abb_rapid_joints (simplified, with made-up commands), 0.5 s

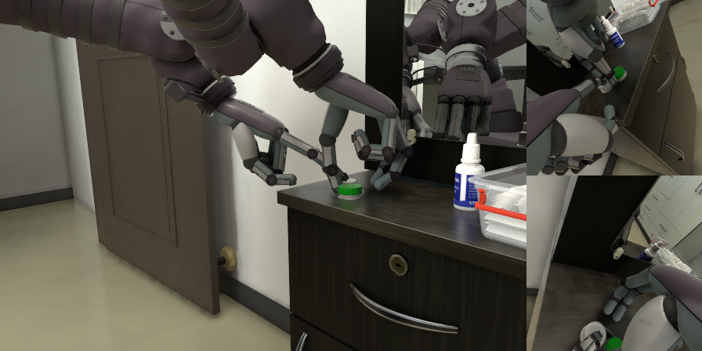R joints 45 37 45 98 -97 55 96, 690 -437 639, 7 2 -100, 64 -76 3, 40, tips 14 12 140, 24 68 140, 6 67 141, -9 32 70, -22 31 63. L joints -36 72 8 47 -5 38 -26, 663 -297 605, 1 -6 -100, -44 90 -6, 0, tips 35 -89 105, 44 -160 106, 5 -32 67, -9 -30 61, -22 -30 56. Torso joints 182. Camera 93 -680 789, 81 54 -21, 55 -84 -4
T_ROB_R: MoveAbsJ [45.3,36.9,45.0,98.1,-97.0,55.3,96.3], v10, fine, tool0;
T_ROB_R: g_MoveTo 40.3;
T_ROB_R: Set_thumb [14.5,12.3,139.9];
T_ROB_R: Set_index [23.8,67.9,140.4];
T_ROB_R: Set_middle [6.1,67.4,140.5];
T_ROB_R: Set_ring [-8.9,32.4,70.3];
T_ROB_R: Set_little [-22.3,31.2,63.0];
T_ROB_L: MoveAbsJ [-35.8,71.8,7.8,47.5,-5.4,37.8,-26.3], v10, fine, tool0;
T_ROB_L: g_MoveTo 0.0;
T_ROB_L: Set_thumb [34.7,-88.6,105.2];
T_ROB_L: Set_index [44.2,-159.6,106.3];
T_ROB_L: Set_middle [5.4,-31.7,67.4];
T_ROB_L: Set_ring [-8.5,-29.5,61.3];
T_ROB_L: Set_little [-21.7,-30.3,56.0];
Set_torso [181.6];

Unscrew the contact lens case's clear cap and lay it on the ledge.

T_ROB_R: MoveAbsJ [46.5,34.4,45.6,102.3,-96.8,57.2,101.5], v40, fine, tool0;
T_ROB_R: g_MoveTo 36.4;
T_ROB_R: Set_thumb [14.7,16.5,139.3];
T_ROB_R: Set_index [23.7,67.9,140.6];
T_ROB_R: Set_middle [6.1,67.4,140.6];
T_ROB_R: Set_ring [-8.8,32.4,70.0];
T_ROB_R: Set_little [-22.3,31.8,62.9];
T_ROB_L: MoveAbsJ [-37.6,76.8,6.4,40.8,-9.0,46.7,-24.4], v60, fine, tool0;
T_ROB_L: Set_thumb [34.8,-88.7,106.0];
T_ROB_L: Set_index [28.2,-92.5,145.3];
T_ROB_L: Set_middle [5.4,-31.8,67.4];
T_ROB_L: Set_ring [-8.5,-30.0,61.6];
T_ROB_L: Set_little [-21.8,-30.3,55.9];
Set_torso [179.5];
